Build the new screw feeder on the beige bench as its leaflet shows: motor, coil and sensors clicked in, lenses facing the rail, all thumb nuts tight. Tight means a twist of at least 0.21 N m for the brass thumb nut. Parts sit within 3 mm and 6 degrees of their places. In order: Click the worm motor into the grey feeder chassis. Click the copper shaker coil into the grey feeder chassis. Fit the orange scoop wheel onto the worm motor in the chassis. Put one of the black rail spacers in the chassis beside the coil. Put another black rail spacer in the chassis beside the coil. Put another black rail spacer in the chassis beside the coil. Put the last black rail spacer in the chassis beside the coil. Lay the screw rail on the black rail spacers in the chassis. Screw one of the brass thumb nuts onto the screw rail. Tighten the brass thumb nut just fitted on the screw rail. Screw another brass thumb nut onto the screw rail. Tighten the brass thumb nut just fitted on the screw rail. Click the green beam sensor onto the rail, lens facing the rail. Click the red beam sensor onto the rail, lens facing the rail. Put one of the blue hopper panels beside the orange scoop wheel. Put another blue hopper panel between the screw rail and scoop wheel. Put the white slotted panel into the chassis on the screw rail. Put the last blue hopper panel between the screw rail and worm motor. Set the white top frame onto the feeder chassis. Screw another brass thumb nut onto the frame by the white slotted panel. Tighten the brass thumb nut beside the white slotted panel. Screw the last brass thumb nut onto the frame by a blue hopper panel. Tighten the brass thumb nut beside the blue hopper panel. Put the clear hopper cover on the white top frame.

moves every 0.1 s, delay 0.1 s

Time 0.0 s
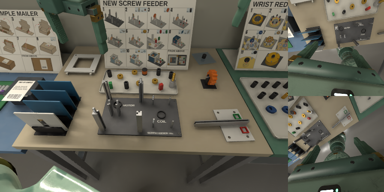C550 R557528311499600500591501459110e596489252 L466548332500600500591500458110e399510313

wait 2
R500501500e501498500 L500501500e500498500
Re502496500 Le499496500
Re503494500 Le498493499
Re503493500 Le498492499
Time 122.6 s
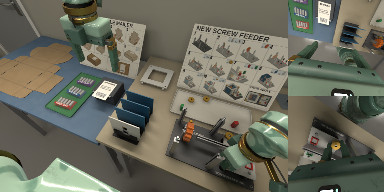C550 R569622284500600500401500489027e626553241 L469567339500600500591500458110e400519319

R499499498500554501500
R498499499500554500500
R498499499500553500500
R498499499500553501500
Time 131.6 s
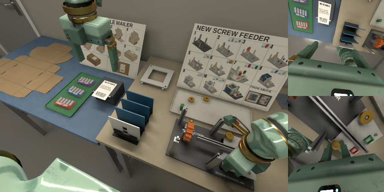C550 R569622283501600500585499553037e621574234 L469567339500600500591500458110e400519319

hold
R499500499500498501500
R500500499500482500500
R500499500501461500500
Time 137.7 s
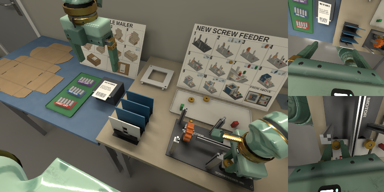C550 R569622284500600500522500597027e624568236 L469567339500600500591500458110e400519319

R499498500501517501500
R499498500500520500500
R499499500500518500500
R499499499500512500500
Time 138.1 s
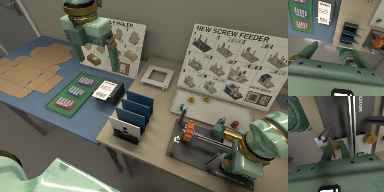C550 R569622284500600500546500589026e623570235 L469567339500600500591500458110e400519319

R500499499
hold
hold
R500499499500508500500
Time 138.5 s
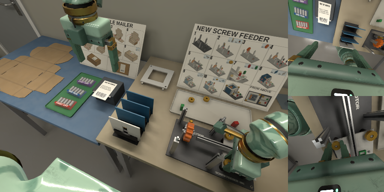C550 R569622284500600500549500587025e623571235 L469568339500600500591500458110e400519319

R500499499500516500500
R500499499500519500500
R500499499500518500500
R499499499500513500500
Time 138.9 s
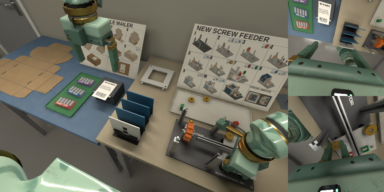C550 R569622284500600501568500574025e622573234 L469568339500600500591500458110e400519319

hold
hold
R499499499500501500510
hold
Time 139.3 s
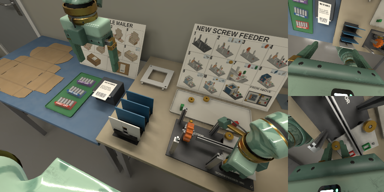C550 R569622284500600501571500571025e622573234 L469568339500600500591500458110e400519319

hold
hold
R501498500
R500489500
R500477500
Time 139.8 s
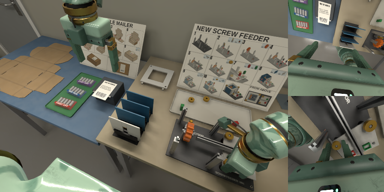C550 R569622284500600500571500570035e622572235 L469568339500600500591500458110e400519319

R500463500
R500453501500499500500
R496450510499491500500
R491456522499480500497
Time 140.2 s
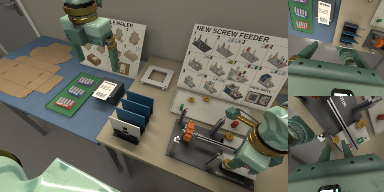C550 R569605284500600501570499571035e624563241 L469567339500600500591500458110e400519319

R486479536500468500500
R484504543500460500500
R484517543500456499500
R484519541501455500500
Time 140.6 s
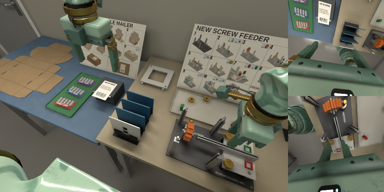C550 R565599297500600500537501593032e620557252 L469568339500600500591500458110e400519319

R485519538501455500500
R486519537501455500496
R486518537501454500500
R485518537501454500500
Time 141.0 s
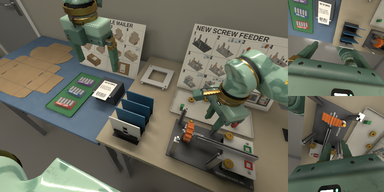C550 R558607315500600499465501594028e608554266 L469567339500600500591500458110e400519319

R485519538501455500500
R485520540501456501500
R484521542502458501500
R484521542502461500500
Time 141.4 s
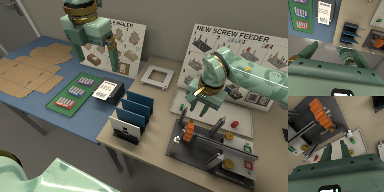C550 R553614330500600499420501560028e598553274 L469567339500600500591500458110e400519319

R486518535501471500500
R490513526501482500500
R495507513502491500500
R499503504
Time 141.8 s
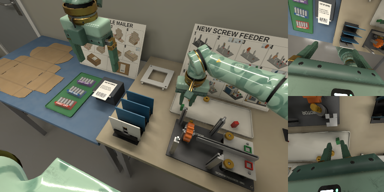C550 R547621345500600499402500520028e580554282 L469568339500600500591500458110e400519319

hold
hold
hold
hold
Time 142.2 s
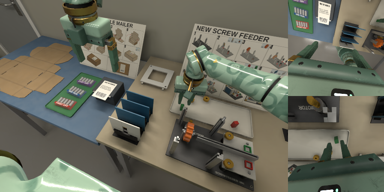C550 R547622345500600501402500519028e581555282 L469568339500600500591500458110e400519319

R498502500500501500500
R497506500500502500500
R498513499
R500518499
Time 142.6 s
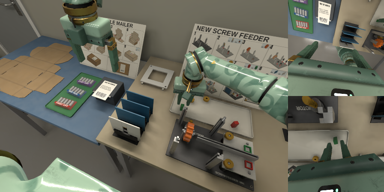C550 R546625346500600501402500521028e579556282 L469568339500600500591500458110e400519319

R500518499
R500514500
R499508499
R500502500500500499500
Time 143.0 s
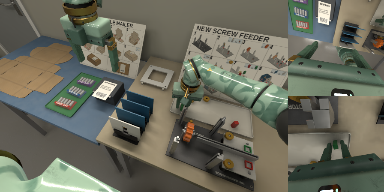C550 R546631345500600500402500521028e578560282 L469568339500600500591500458110e400519319

hold
R500499500500500500472
hold
hold
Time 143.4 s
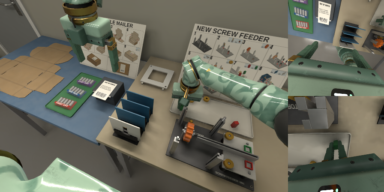C550 R546631346500600500402500521013e577560282 L469567339500600500591500458110e400519319

hold
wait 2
R500488499
R501475499
R502459499
